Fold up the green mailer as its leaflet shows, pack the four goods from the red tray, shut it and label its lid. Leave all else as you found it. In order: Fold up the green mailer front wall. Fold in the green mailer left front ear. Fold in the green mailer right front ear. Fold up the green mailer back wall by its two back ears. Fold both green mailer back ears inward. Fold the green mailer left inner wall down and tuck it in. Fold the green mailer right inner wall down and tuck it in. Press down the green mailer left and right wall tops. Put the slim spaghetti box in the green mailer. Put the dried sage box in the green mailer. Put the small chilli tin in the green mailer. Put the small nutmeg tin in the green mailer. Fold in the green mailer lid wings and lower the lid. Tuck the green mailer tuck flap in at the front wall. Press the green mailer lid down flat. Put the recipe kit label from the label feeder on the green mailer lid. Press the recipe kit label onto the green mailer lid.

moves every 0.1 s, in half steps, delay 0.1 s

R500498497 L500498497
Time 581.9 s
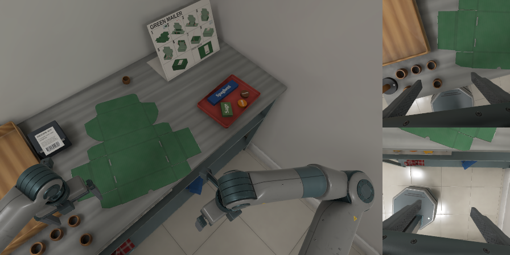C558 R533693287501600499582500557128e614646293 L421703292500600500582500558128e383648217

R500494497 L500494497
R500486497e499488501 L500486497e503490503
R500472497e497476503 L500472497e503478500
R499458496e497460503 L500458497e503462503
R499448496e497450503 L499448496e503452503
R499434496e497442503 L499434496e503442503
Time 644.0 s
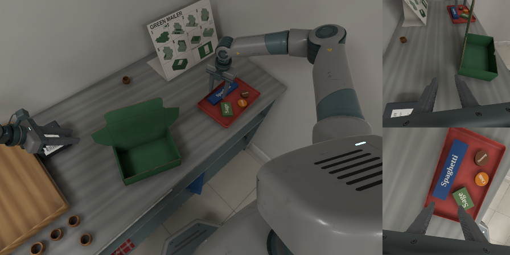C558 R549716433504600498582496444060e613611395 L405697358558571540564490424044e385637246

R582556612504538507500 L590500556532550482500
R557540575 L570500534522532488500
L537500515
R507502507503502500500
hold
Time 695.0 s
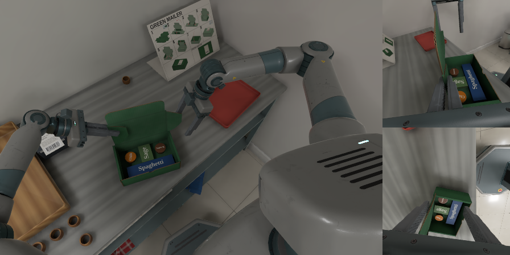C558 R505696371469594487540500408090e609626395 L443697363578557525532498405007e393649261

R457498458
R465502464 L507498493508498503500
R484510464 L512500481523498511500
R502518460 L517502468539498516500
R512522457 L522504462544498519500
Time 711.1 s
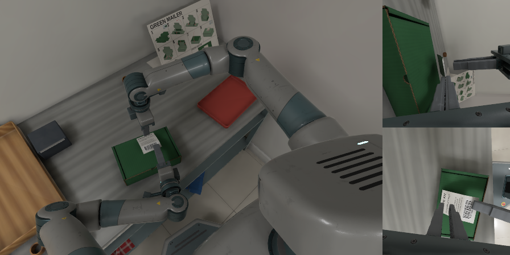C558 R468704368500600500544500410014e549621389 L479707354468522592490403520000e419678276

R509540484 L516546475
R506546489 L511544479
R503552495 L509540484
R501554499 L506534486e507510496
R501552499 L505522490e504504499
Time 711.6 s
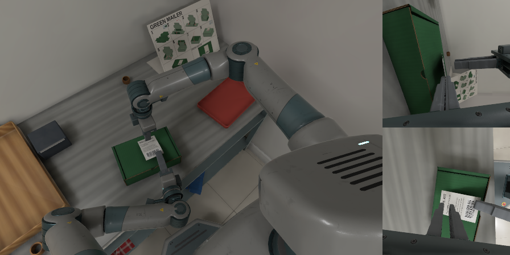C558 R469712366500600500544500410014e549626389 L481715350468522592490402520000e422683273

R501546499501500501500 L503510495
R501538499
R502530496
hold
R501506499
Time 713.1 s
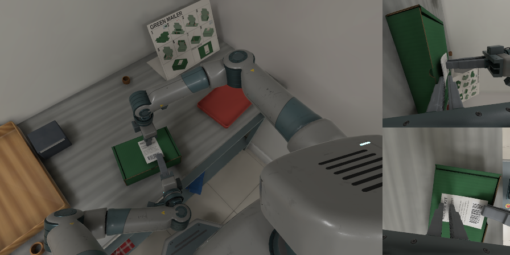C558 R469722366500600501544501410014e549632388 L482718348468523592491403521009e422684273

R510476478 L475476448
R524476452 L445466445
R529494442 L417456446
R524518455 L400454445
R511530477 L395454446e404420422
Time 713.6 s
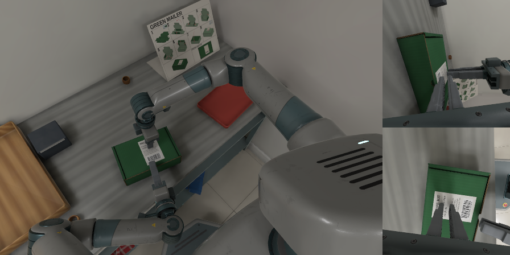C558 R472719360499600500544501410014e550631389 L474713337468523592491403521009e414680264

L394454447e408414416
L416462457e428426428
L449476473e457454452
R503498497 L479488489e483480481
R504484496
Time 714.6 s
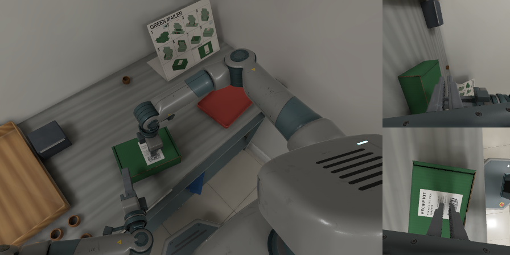C558 R476719351499600500544501410014e550632388 L453705327468523592491403521009e397665248

R506522492
hold
hold
R504496499
R504478499
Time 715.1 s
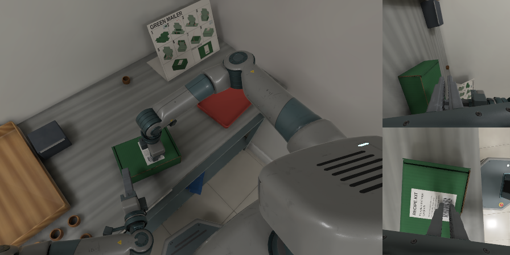C558 R477723348499600501544501410015e550634388 L453705327468523592491403521009e396665248

R504468499
hold
hold
hold
hold
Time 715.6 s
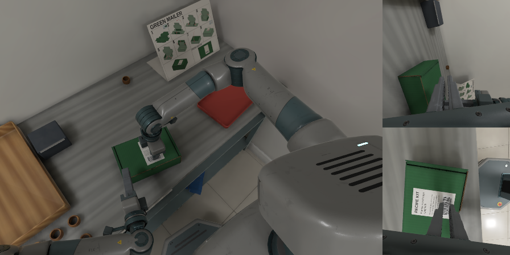C558 R478719348500600500544500410014e550631389 L453705327468523592491403521009e396665248

hold
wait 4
R524460518500500500540 L504498499500500500540
R547424538500500500540 L504498499500500500540
R566394553500500500536 L504498499500500500540
R576386555 L506498500500500500521
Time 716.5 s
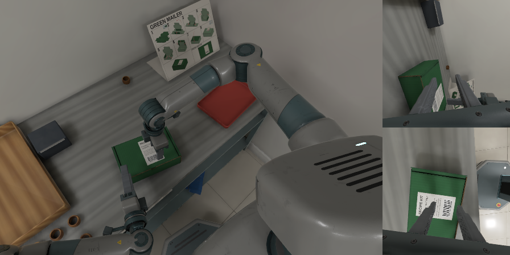C558 R482711352500600500544500410054e554628391 L453705327468523592490403521063e397665248

R576386555 L503498500
R571392552e587426522
R549424537
R527460519
hold
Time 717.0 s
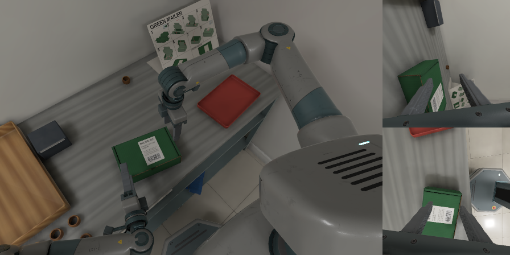C558 R495690363499600500544500410071e572613396 L454705327468523592490403521070e397665248

R503496500
hold
hold
hold
hold
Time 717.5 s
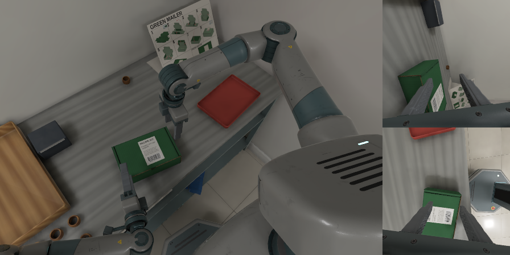C558 R496690363500600500544500410071e573611397 L453705327468523592490403521070e397665248

hold
hold
hold
hold
hold
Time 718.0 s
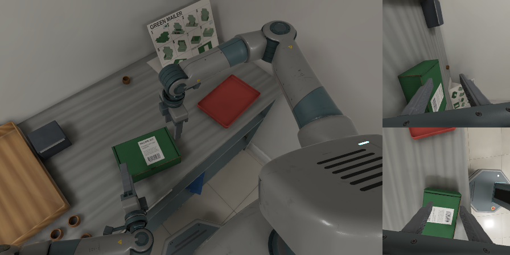C558 R496690363500600500544500410071e573611397 L453705327468523592490403521070e397665248

done
